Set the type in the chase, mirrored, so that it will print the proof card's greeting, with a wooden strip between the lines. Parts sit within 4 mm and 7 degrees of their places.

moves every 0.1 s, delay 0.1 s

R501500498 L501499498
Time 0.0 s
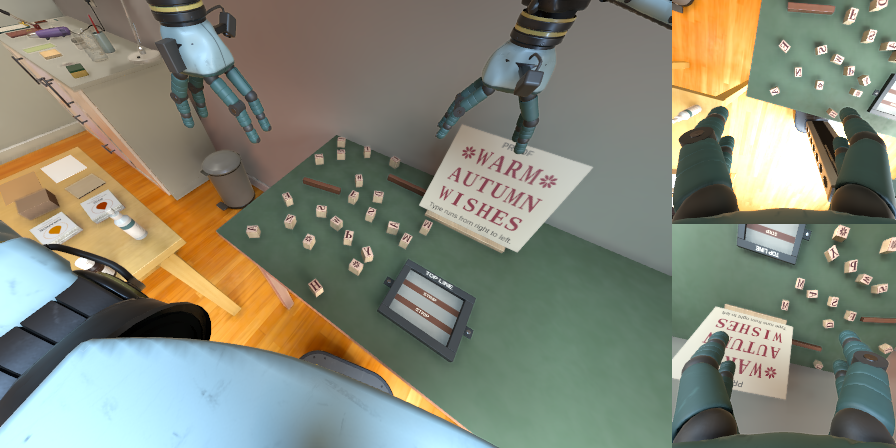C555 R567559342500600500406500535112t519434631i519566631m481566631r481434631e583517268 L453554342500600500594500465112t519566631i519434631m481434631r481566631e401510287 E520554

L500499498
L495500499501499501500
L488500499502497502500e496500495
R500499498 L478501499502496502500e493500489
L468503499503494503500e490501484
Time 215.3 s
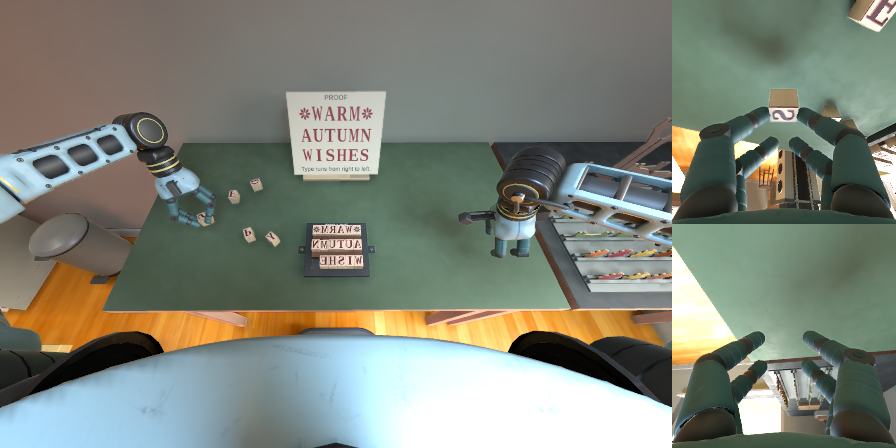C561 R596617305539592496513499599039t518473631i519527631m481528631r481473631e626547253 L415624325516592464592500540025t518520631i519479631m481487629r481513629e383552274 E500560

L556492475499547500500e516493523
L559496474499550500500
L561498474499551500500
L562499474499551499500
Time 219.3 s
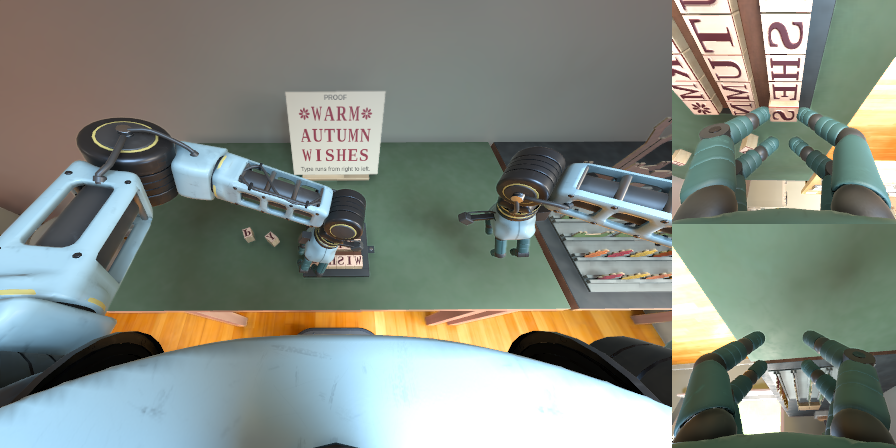C561 R596617304539592496513499599039t518473631i519527631m481528631r481473631e625547253 L483633301461592501499501400025t518520631i519479631m481487629r481513629e432557305 E500560

L499505498
hold
L499502499
hold
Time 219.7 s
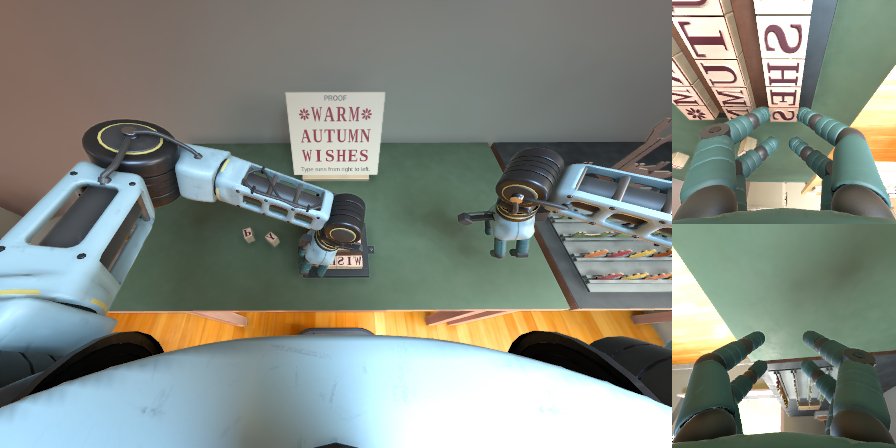C561 R596618304539592496513499599039t518473631i519527631m481528631r481473631e625547254 L483635300461592501499501400025t518520631i519479631m481487629r481513629e433558305 E500560

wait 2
Lt500497500i500505499
Lt500499500i500499500
Lt500502500i500498500m500498500r500502500
Lt500503499i500496500m500496500r500504500
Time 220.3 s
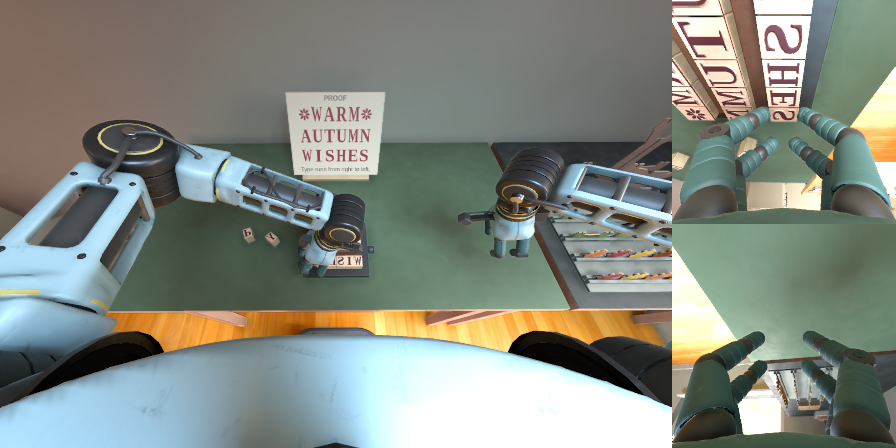C561 R596618305539592496513499599039t518473631i519527631m481528631r481473631e625547254 L483635301461592501499501400026t518521631i519479631m481487629r481513629e433558305 E500560

hold
Lt500502500
Lt500500501
Lt500499500i500496500
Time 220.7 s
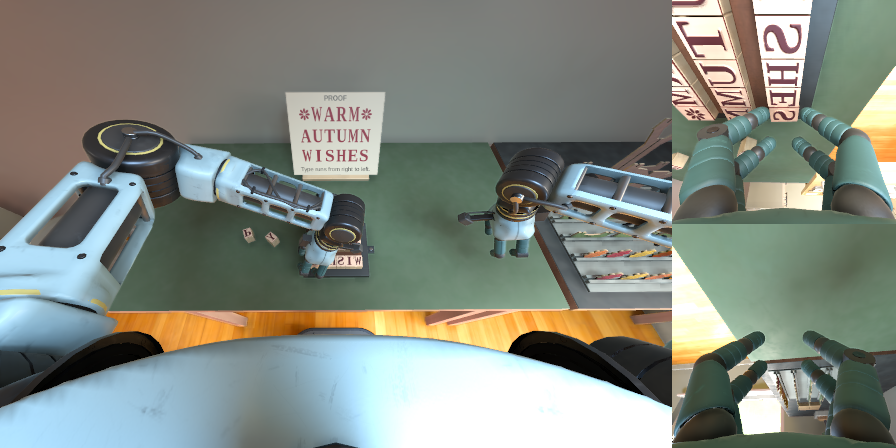C561 R596618305539592496513499599039t518473631i519527631m481528631r481473631e625547254 L483635301461592501499501400030t518524631i519477631m481483629r481517629e433558305 E500560

L499497499t500499500
L499492499i500495501
L499486499i500495501
L499479499
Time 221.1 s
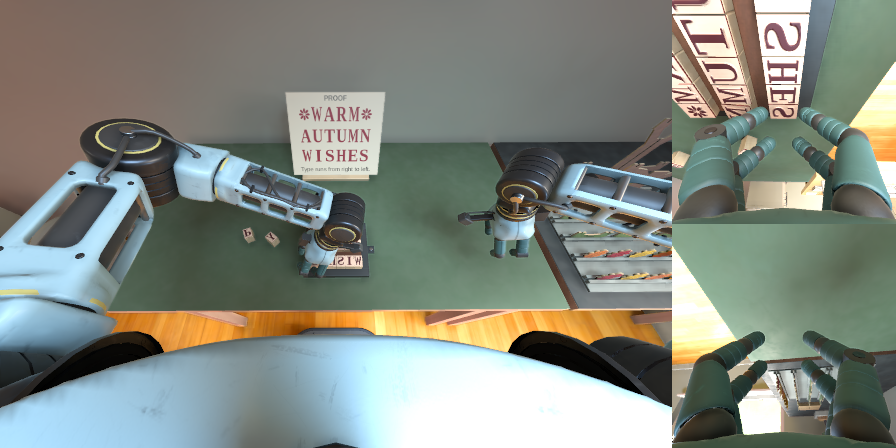C561 R596618305539592496513499599039t518473631i519527631m481528631r481473631e625547254 L483634300461592501499501400032t518523631i519475631m481483629r481517629e433557305 E500560

L493476501t500512500i500488500m500485501r500515501
L482478506t500515500m500481502r500519502
L468482512m500482502r500518502
L455486518m500489501r500511501
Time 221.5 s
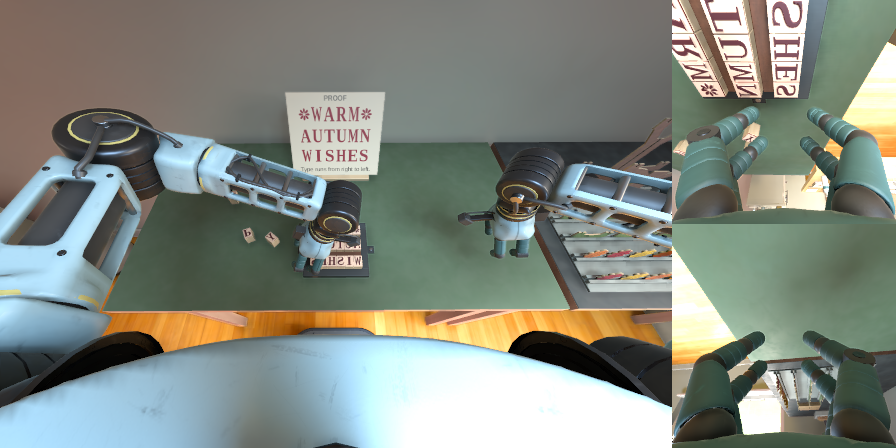C561 R596618304538592496513499599039t518473631i519527631m481528631r481473631e625547254 L480626302461592501499501400053t518534631i519465631m481470631r481530631e429554305 E500560

L445487522e452484485
Re500501500 L440486524500500501500m500497500e449482480
L438484524
L437483525r500501500
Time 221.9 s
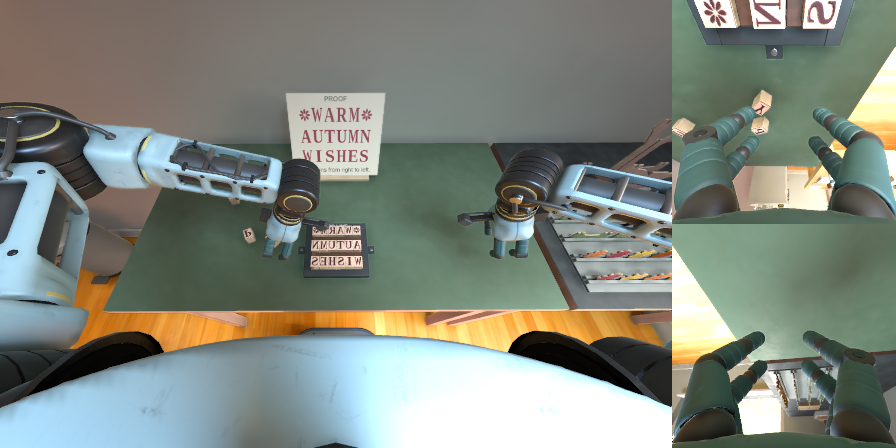C561 R596618304538592496513499599039t518473631i519527631m481528631r481473631e626547254 L462622310461592501499501400059t518538631i519462631m481463631r481537631e414549301 E500560

L438483524
L441484523
L448486520
L457488517
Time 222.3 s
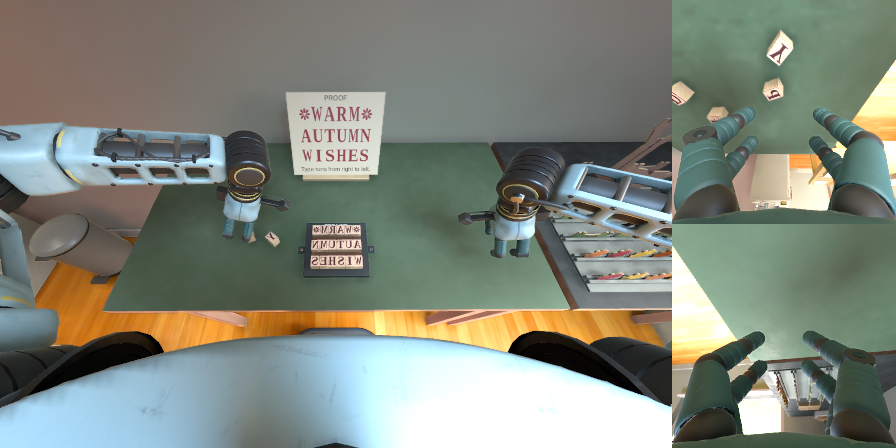C561 R596617304538592496513499599039t518473631i519527631m481528631r481473631e626547253 L442616318461592501499501400059t518538631i519462631m481462631r481537631e397544290 E500560

L470492512
L484495506
hold
L498499500
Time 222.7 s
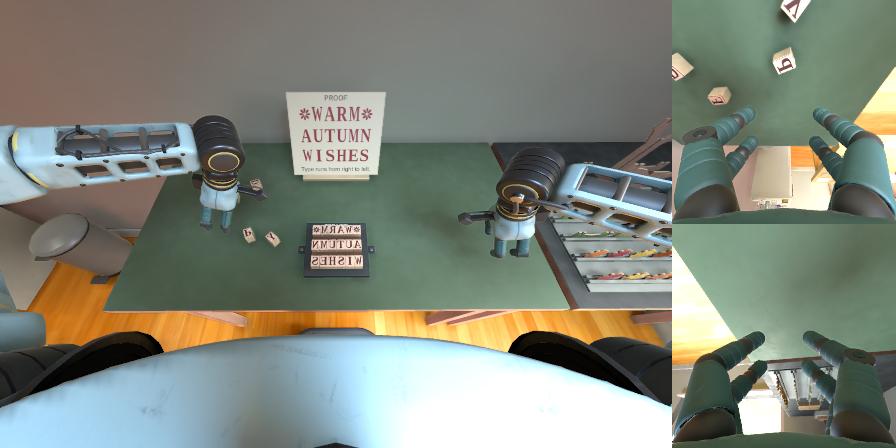C561 R596617305539592496513499599039t518473631i519527631m481528631r481473631e626547253 L433614322461592501499501400059t518538631i519462631m481462631r481537631e391544284 E500560

hold
hold
hold
hold
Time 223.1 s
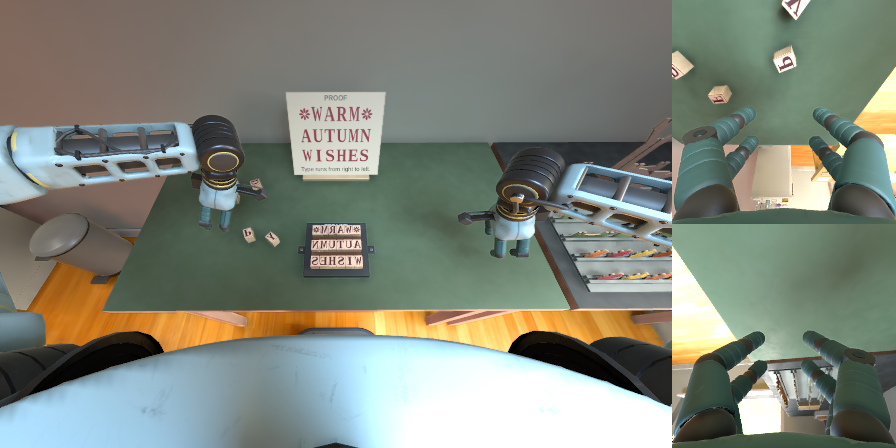C561 R596617305539592496513499599039t518473631i519527631m481528631r481473631e626547253 L432614322461592501499501400059t518538631i519462631m481462631r481538631e390544284 E500560

hold
hold
hold
hold
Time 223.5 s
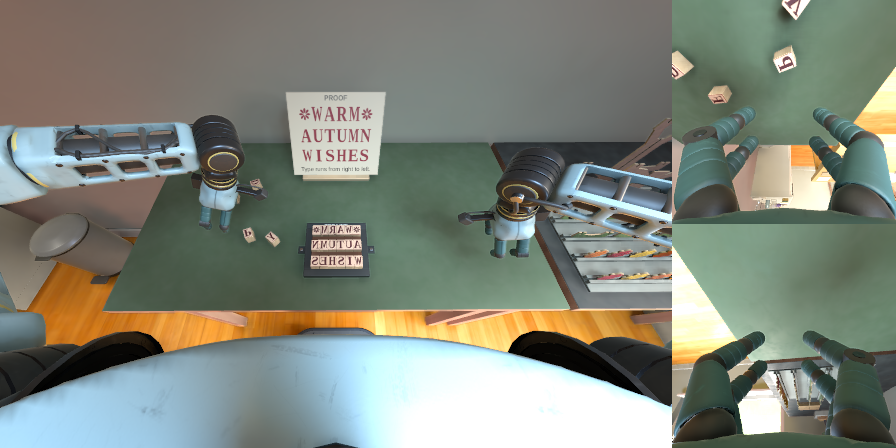C561 R596617304539592496513499599039t518473631i519527631m481528631r481473631e626547253 L432614322461592501499501400059t518538631i519462631m481462631r481538631e390544284 E500560

done
